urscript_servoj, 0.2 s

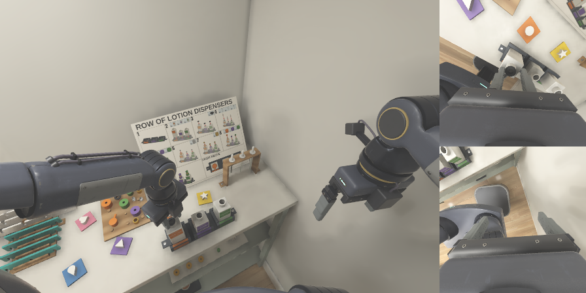R joints 9 -27 5 113 -17 93 -5, 218 -309 312, 0 0 -100, 0 -100 0, 110. L joints -24 22 7 116 -25 54 91, 352 73 137, 0 0 -100, 70 -72 0, 35. Torso joints 529. Base. Camera 52 -15 697, 71 -12 -69, -17 -98 0
servoj([0.1494, -0.4762, 0.0946, 1.9699, -0.3052, 1.6206, -0.0813]) # right
rq_move(0) # right
servoj([-0.4196, 0.3918, 0.1156, 2.0293, -0.4292, 0.9498, 1.5921]) # left
rq_move(175) # left
set_torso([0.529])
set_base([0.000, 0.000, 0.0000])

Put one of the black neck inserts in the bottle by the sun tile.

servoj([-0.4200, 0.3815, 0.1183, 2.0215, -0.4226, 0.9675, 1.5854]) # left
set_base([0.000, 0.000, -0.0001])
